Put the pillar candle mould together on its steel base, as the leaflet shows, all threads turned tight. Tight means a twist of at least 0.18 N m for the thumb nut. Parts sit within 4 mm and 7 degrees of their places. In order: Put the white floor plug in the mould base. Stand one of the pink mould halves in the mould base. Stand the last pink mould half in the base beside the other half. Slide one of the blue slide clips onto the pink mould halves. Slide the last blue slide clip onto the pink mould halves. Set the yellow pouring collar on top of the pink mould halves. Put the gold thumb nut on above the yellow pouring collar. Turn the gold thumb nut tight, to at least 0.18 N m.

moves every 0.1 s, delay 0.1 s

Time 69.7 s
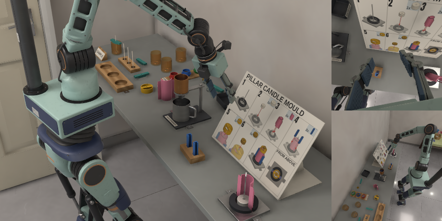C532 R548697598530592523577490436067e453584574

R480498564497487502500e502494522
R478500564497487502500
R477502563497487503500
R477503562498487503500
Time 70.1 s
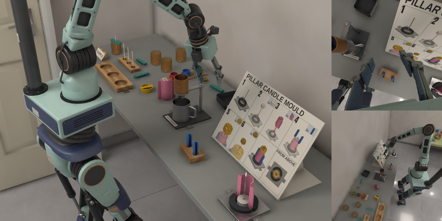C532 R540696626523595523588490453067e454581585

R476504561498487502500
R474505561498487502500
R472506561499487502500
R471508560499487502500
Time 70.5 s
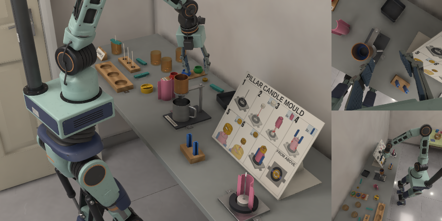C532 R529698653515596523595492471067e458580594

R471511557499487502500
R469513557500486503500e524511519
R469516555500487503500e526513520
R468520553500487502500
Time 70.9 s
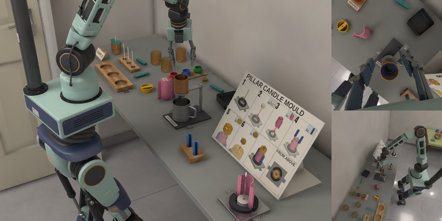C532 R516703678507597523599495491067e466583604

R468527551500487502500
R470534545501487502500
R480538532501489502500
R489538520501491501500
